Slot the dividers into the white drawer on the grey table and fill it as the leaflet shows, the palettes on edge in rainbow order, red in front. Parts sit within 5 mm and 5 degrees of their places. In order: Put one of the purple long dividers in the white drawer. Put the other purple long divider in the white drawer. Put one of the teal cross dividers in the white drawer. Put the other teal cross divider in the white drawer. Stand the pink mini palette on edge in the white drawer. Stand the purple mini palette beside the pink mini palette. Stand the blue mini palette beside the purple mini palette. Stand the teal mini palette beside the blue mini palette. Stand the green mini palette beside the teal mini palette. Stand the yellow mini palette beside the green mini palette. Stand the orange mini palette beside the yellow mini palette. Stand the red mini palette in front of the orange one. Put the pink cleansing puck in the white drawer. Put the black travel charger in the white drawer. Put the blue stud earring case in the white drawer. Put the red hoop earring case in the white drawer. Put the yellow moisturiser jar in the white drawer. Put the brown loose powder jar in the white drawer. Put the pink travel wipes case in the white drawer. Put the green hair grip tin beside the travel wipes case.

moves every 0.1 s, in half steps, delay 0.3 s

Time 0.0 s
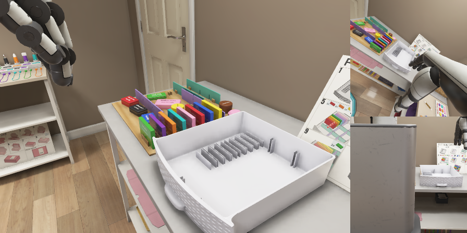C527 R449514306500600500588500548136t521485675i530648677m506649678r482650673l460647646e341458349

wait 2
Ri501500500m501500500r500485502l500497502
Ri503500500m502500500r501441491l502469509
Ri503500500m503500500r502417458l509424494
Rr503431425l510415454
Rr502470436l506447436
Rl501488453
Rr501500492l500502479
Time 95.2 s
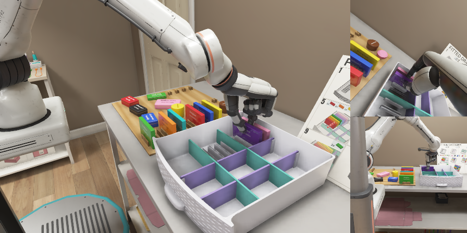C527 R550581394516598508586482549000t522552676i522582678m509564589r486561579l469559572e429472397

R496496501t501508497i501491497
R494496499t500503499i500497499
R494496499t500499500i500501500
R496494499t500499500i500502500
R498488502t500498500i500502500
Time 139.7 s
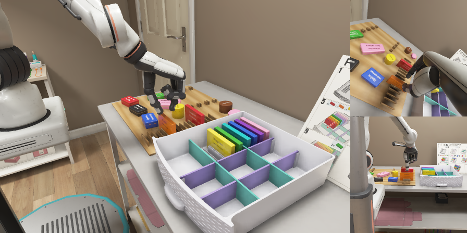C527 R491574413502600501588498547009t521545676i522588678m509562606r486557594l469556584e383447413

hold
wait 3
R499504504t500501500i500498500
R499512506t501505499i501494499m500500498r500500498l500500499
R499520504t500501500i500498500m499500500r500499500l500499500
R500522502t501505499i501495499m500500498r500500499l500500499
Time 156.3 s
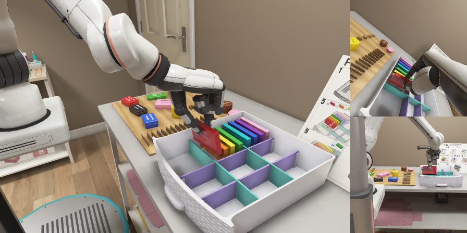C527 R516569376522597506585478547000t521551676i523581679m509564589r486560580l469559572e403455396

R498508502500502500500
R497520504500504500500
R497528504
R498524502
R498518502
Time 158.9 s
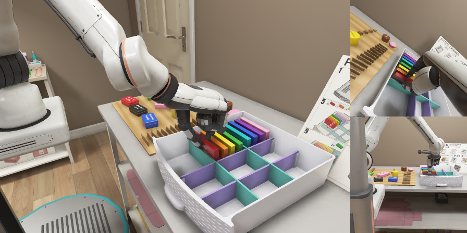C527 R517581376515599507588483545000t522551676i523581679m509564589r486561579l469559572e410459393

R498488500t500498500i500501499
R498482502t500497500i499502500
R498476502t500492500i498510500m500498506r500500504l501498504
R499470504t500487500i499513500m500499506r500498505l500498504
R505454513500498500500t500484500i499516499m500498511r500497510l501497505
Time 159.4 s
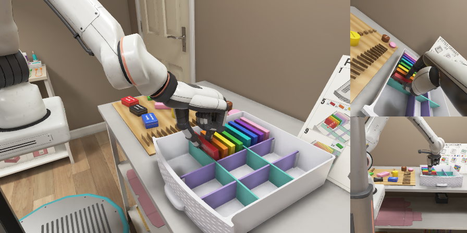C527 R516579375515599507588483545004t522548677i523584679m509564589r486561579l469559572e409459393

R514444530500494502500t500484500i500516500m499500506l501499507
R531460557496488501500m499502505r499500505l501499505
R544486583493482503500m500500503r500500503l500500505
R550502594493480503500m500500503r500500503
R551504590493480503500m500499504
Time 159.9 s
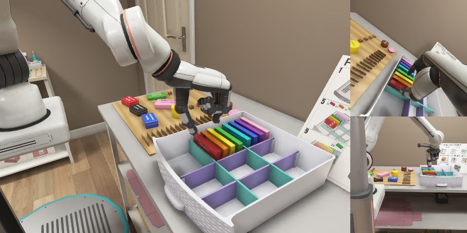C527 R519568380515599507586484548034t522528677i522604678m509562600r486558590l470556580e406456396

R552504593494480501500r500499502l501500501
R550504592494480501500
R549504590496480501500
R551502590496480501500
R550504592496480499500
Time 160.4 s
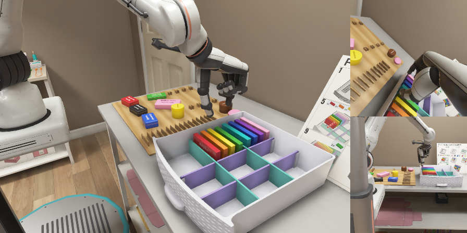C527 R533569405510599502576491564039t522525677i522608678m509562605r486557594l470556584e415460402

R549506590494482499500
R548516585494482501500
R545528581496484499500
R528552553498490500500
R513566525500494498500
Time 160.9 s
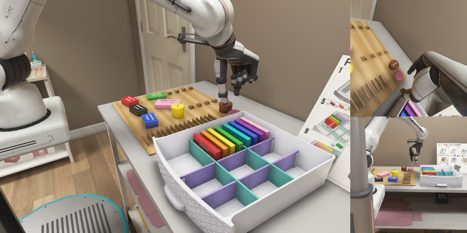C527 R547571430507600498563497578039t522525677i522608678m509562605r486557594l470556584e428468410

R503556507
R500532498
R498512498
hold
hold
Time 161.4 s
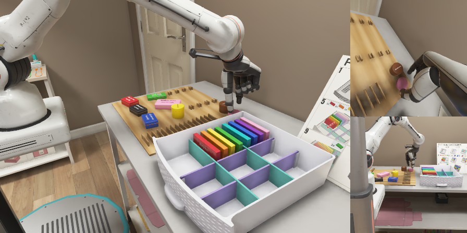C527 R553585440507600497557499582039t522525677i522608678m509562605r486557594l470556584e439479415

hold
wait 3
R498504498
R496512497
R496520497
R498524500
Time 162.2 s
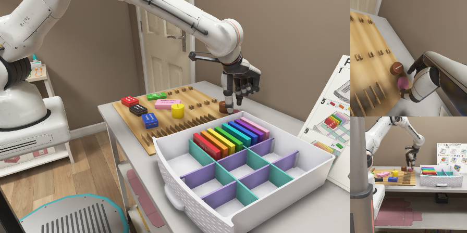C527 R553586440507600497557498582039t522525677i522608678m509562605r486557594l470556584e439480414

R498520500
R498512502500500500500
R498504500
hold
R498498500
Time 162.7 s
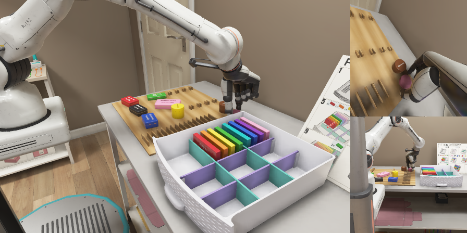C527 R553592439507600497557498582039t522525677i522608678m509562605r486557594l470556584e441482414

hold
Rt499504500i499496500
Rt499506500i499494500
Rt500506500i500494500
Rt500505500i500493500
Rt500504500i500493500
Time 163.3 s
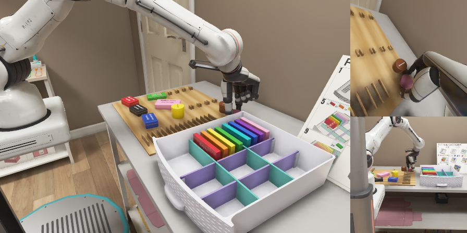C527 R553593439507600497557498582036t521527677i521606679m509562605r486557594l470556584e441482414

Rt500502499i500496499
Rt501508499i501492498m500500498r500501497l500500498
Rt501514497i501487496m500500495r500500496l501500496
R498496500t501516497i501485497r500500496
R498486500t501516497m500500495r500500496l501501496
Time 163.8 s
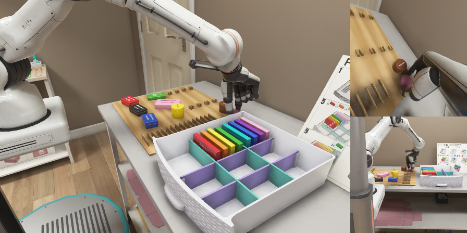C527 R553593439507600497557498582029t521531677i521600678m509562605r486557594l470556584e441482414

R498470500m500500496r500500496l501501496
R496442497i502485497m500500496r500500496
R495420493m500500496r500501496l500501497
R487410473m500500496r500501496l500501497
R478414450m500500496r499501496l500501497
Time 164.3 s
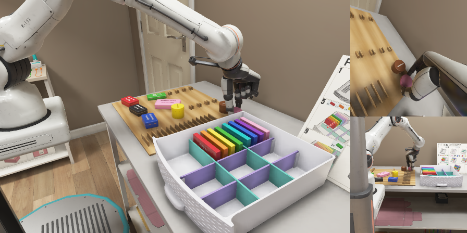C527 R553588439507600497557499582026t521533676i521599678m509562597r486557587l471557578e440481414

R468438428m500500496r499501497l500501497
R463464411500500502500
R459486402m500501497r500502498l500501499
R459496402
R458500397
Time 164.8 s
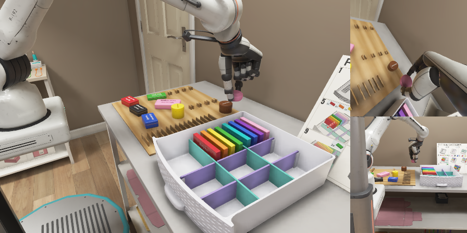C527 R548568426508600497557498582026t521533677i521598678m509562591r486558581l470558573e431471410

R457498399i502486497m500501500r499502499
R456498399
R457500401
R459498400
R458498397
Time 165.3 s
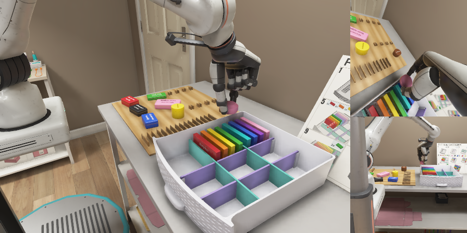C527 R537567399508600497557498582027t521533677i521598678m509564589r486561580l469559573e425467400

R457498399
R459500402
R459500402
R459506400498502502500
R463528411
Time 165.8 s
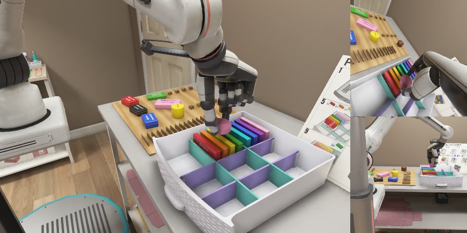C527 R526567371508600497557498582027t521533677i521598678m509564589r485561580l469559573e421467390

R466552426
R480570457
R491578482
R496562497
R498536500
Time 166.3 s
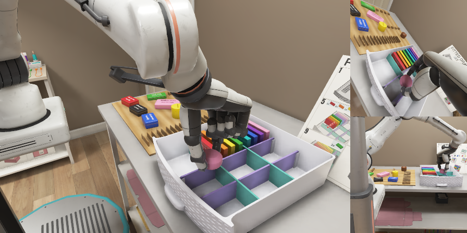C527 R516575347508600496558499582027t521533677i521598678m509564589r485561580l469559573e420472379

R500512500
hold
hold
hold
R498498502
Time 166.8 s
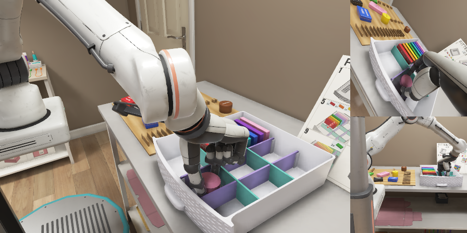C527 R516587346507600496558499582027t521533677i521598678m509564589r485561580l469559573e423477375

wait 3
R498504502
R496510501
R496518501
R496522499502500502500
R496520501
R498512502500500500500
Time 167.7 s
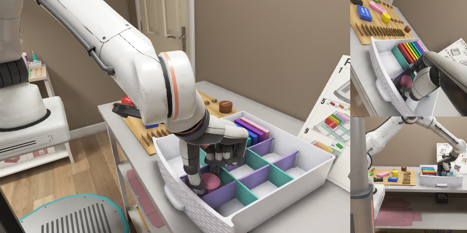C527 R516588346507600496558499582027t521533677i521598678m509564589r485561580l469559573e423477375

hold
R498498502
hold
hold
Rt500508499i501493499
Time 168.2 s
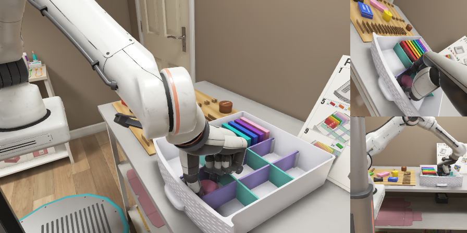C527 R515593346506600496557499582027t521533677i521598678m509564589r485561580l469559573e424479374

R498496500t500501500i500499500
Rt500499500i500501500
R498498502t500499500i500501500
R500498502t500498500i500502500
R500496502t500498500i500502500
R498486502t500498500i500502500
R498474502
R498458500
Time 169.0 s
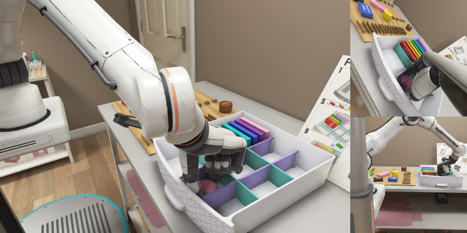C527 R515593346506600496557499582031t521531677i521601678m509564589r485561580l469559573e424479374

R498448500t500500499i500501500m500498507r501497504l499499502
R498454500m500497510r501496506l500497508
R498468502t500501500m500498511r501498509l500498505
R498486502m500500509r500499505l502497505
Rm500500503r499500503l502498504
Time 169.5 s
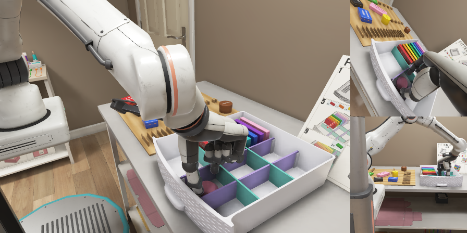C527 R515584346506600496558499582033t521529677i521603678m509563591r486560581l469559573e422476376

Rm500500503r499500503
Rm500500502r500500503
Rm500501503r500500503l500501502
Rr500500503
Rl500501502
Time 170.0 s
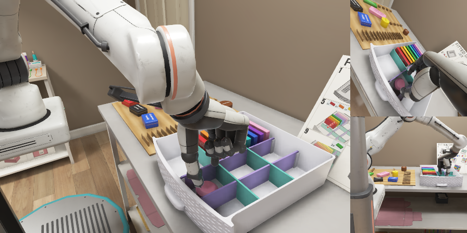C527 R515580346506600496557499582032t521530677i521604678m509561603r486557590l470554582e421475376

hold
hold
hold
hold
R500484500t500499500
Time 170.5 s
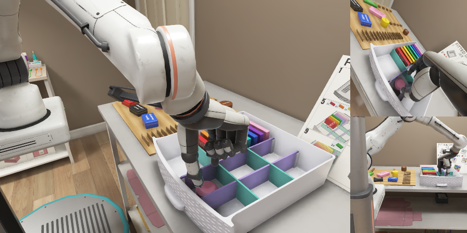C527 R515580346506600496557499582032t521530677i521604678m509562605r486557594l470555585e421475376

R500468502t500497500i500502500
R494444509500496500500
R485432523500492500500
R467448559500480500500
R448478593500468502500
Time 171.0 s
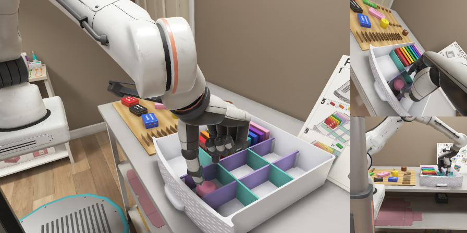C527 R515577346506600496558499582033t521529677i521605678m509562605r486557594l470556585e420474377

R438502614499462504500
R437510618501460504500
R437514618501460504500
R437514618501460504500
R435514617503460505500
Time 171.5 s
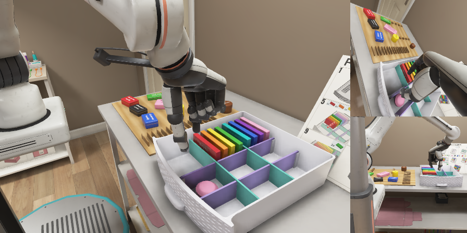C527 R505567364507600497538500592036t521527677i521606679m509562606r486557594l470556585e413463387

R435514615503460505500
R435514617501460504500
R435514617501460506500
R437514618503460507500
R435516619503460505500
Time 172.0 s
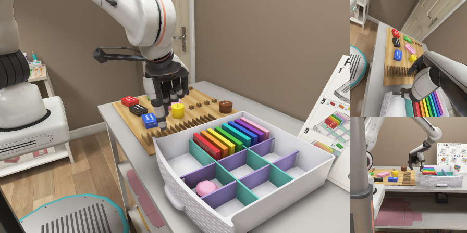C527 R489571396506600498502501600036t521527677i521606679m509562606r486557594l470556585e407456400

R435514617503460505500
R435514615503460505500
R437514616504462503500
R439516610502462502500
R446514595502468502500
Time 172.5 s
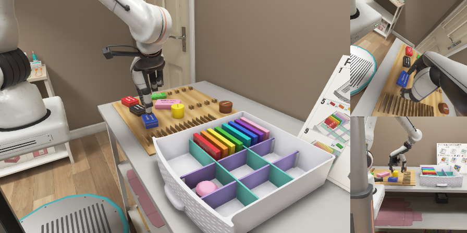C527 R472575428503600499465502593036t521527677i521606679m509562606r486557594l470556585e402452412

R458514575504476503500
R477520542504486503500
R490524516504494503500
R497516504
hold
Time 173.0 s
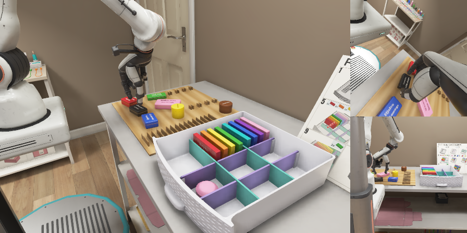C527 R457579455502600499437502578036t521527677i521606679m509562606r486557594l470556585e400451421

hold
hold
hold
hold
hold
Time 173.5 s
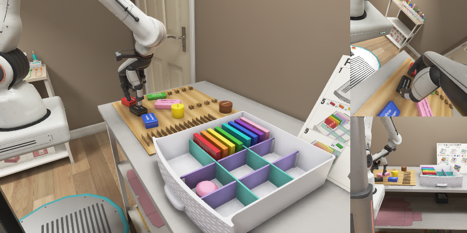C527 R456583458501600501435500576036t521527677i521606679m509562606r486557594l470556585e403453422

hold
hold
R498500498
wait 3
R500506500
R500514502
R500520502
R500524502
R498520500
R498514498500500500500
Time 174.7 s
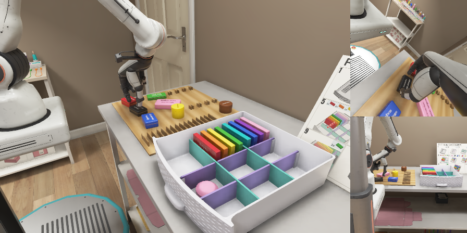C527 R456585458501600501435500576036t521527677i521606679m509562606r486557594l470556585e404453422

R498508498
hold
hold
R498504500
Ri500500499
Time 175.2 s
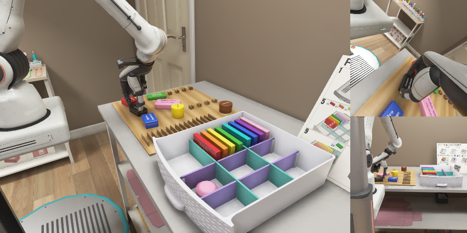C527 R456589458500600501435499576036t521527677i521606678m509562606r486557594l470556585e407454423

hold
Rt500501500
hold
Rt500503500i500499501m500500499l500500499
Rt501508499i501494500m500500497r500500497l500500497
Rt501513498i501489499m500499495r500500496l501500496
Rt501516498i501485498m500500495r500500496l501501496
Rt501513498i501487498m500500495r500500496l501501496
